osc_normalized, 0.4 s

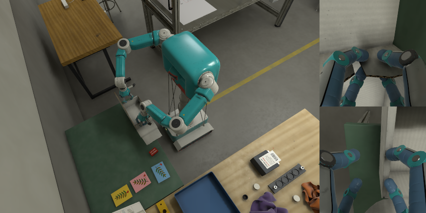R 498 -139 91, 0 1 -100, 68 74 1, 51, tips 0 -31 123, 32 0 124, 0 33 124, -31 0 123. L 500 105 45, 36 0 -93, 62 75 24, 21, tips 0 17 123, 17 0 124, 0 -17 123, -16 0 123. Base. Camera 593 815 1396, -18 -48 -86, -87 49 -9

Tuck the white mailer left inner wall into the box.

[0.000, 0.000, 0.000, 0.000, 0.000, 0.000, 0.19, 0.000, 0.000, 0.000, 0.000, 0.000, 0.000, 0.000, 0.000, 0.000, 0.000, 0.000, 0.000, -0.139, 0.073, 0.315, -0.122, 0.006, 0.227, -0.10, 0.000, 0.088, 0.001, 0.082, 0.000, 0.005, 0.000, -0.088, 0.000, -0.089, 0.000, 0.006, 0.000, 0.000, 0.000]
